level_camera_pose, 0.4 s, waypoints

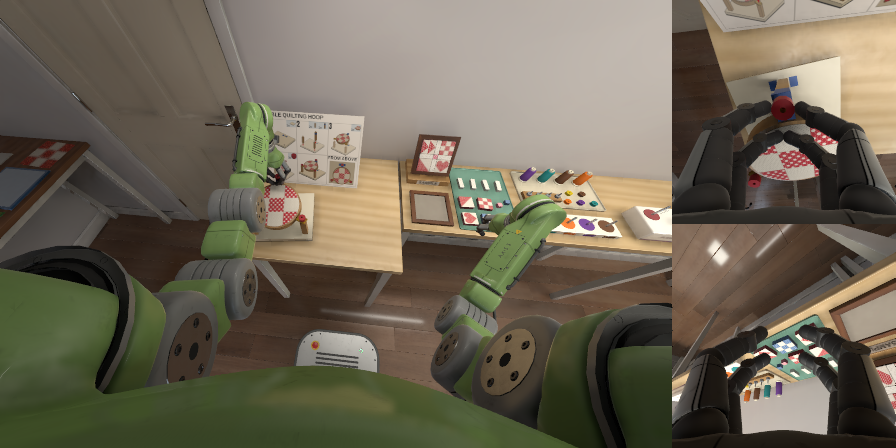R 533 670 360, 25 92 30, -77 0 64, 34, tips 18 -25 146, 18 25 146, -18 25 147, -18 -25 146. L -224 643 576, 0 100 0, 97 0 -23, 24, tips 19 19 146, 18 -21 147, -18 -8 143, -18 7 142. Base. Camera 1663, 0 86 51, 100 0 0
R633668340525592530423500564034t500500500i500500500m500500500r500500500 L444661394500600500597500477024t500500500i500500500m500500500r500500500 B500500500

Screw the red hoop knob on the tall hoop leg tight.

R633668340525592530423500564035i500501500m500498499r500502499 L444660394500600501599500483036t500506500i500495499m500484503r500517503
